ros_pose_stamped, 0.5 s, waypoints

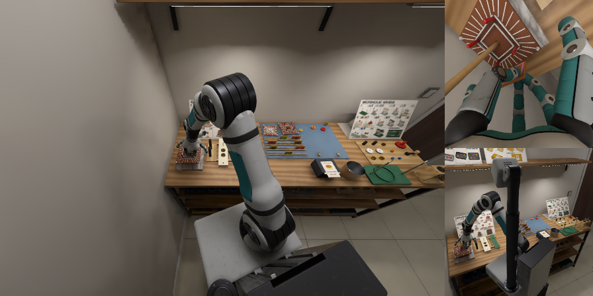R 584 150 1029, 13 16 -98, -90 43 -5, 4, tips 0 -9 147, 89 -29 145, 6 8 147, -6 8 147, -89 -29 145. Base. Camera 13 161 1761, 58 -22 -78, -35 -94 0
pose: {position: {x: 0.5842, y: 0.1504, z: 1.0289}, orientation: {x: -0.531, y: 0.841, z: 0.031, w: 0.099}}
gripper: {position: 0.0036}
thumb: {thumb_x: 0.0000, thumb_y: -0.0091, thumb_z: 0.1466}
index: {index_x: 0.0893, index_y: -0.0287, index_z: 0.1447}
middle: {middle_x: 0.0062, middle_y: 0.0085, middle_z: 0.1465}
ring: {ring_x: -0.0059, ring_y: 0.0079, ring_z: 0.1469}
little: {little_x: -0.0893, little_y: -0.0287, little_z: 0.1447}
base: {forward: 0.0000, left: 0.0000, turn_left: 0.000}

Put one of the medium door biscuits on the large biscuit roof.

pose: {position: {x: 0.6123, y: 0.1622, z: 1.0288}, orientation: {x: -0.567, y: 0.817, z: 0.021, w: 0.105}}
gripper: {position: 0.0012}
thumb: {thumb_x: 0.0020, thumb_y: 0.0089, thumb_z: 0.1346}
index: {index_x: 0.0902, index_y: -0.0289, index_z: 0.1447}
middle: {middle_x: -0.0028, middle_y: -0.0025, middle_z: 0.1375}
ring: {ring_x: 0.0071, ring_y: -0.0111, ring_z: 0.1309}
little: {little_x: -0.0902, little_y: -0.0290, little_z: 0.1447}
base: {forward: 0.0000, left: -0.0002, turn_left: 0.000}
